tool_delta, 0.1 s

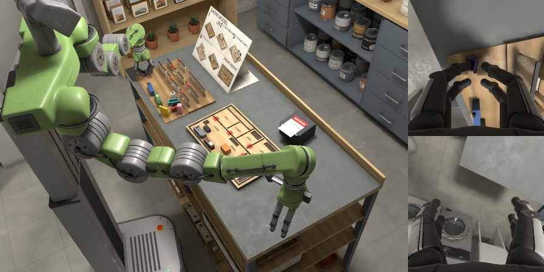R 163 1054 641, 0 100 0, 61 0 79, 126, tips 18 -74 147, 18 74 147, -18 74 147, -18 -74 147. L -454 1312 1740, 0 100 0, 97 0 25, 17, tips 19 17 146, 18 -16 146, -18 -17 146, -18 17 147. Base. Camera 1353, -7 73 68, 100 10 0

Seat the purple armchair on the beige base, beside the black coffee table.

R500500500500500500500 L500500500500500500501t500500500i500500500m500501500r500500500 B500500500
